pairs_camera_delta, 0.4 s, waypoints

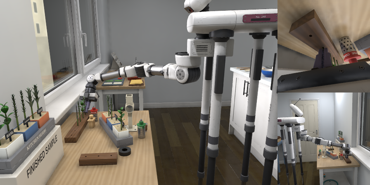R -351 122 1486, -13 94 -33, 97 5 -26, 3. Base. Camera 539, -3 -97 -25

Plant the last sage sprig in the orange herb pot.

position x=+0 y=-16 z=-4 grip=-1 | base forward=+0 left=+0 turn_left=+0.0
